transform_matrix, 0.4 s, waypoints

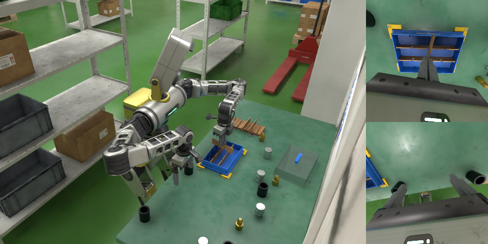R 291 -201 142, 0 0 -100, 0 -100 0, 110. L 328 125 101, 0 0 -100, 20 98 0, 2. Base. Camera 758 -1018 1059, -41 71 -57, 86 51 1
right matrix: 1.000 -0.001 0.003 0.291 -0.001 -1.000 0.002 -0.201 0.003 -0.002 -1.000 0.142; gripper: 0.110
left matrix: -0.979 0.202 -0.004 0.328 0.202 0.979 0.004 0.125 0.005 0.003 -1.000 0.101; gripper: 0.002
base: 0.000 0.000 0.000

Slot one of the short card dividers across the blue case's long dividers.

right matrix: 1.000 -0.001 0.003 0.292 -0.001 -1.000 0.002 -0.201 0.003 -0.002 -1.000 0.142
left matrix: -1.000 0.010 -0.004 0.337 0.010 1.000 -0.003 0.077 0.004 -0.003 -1.000 0.087; gripper: 0.000
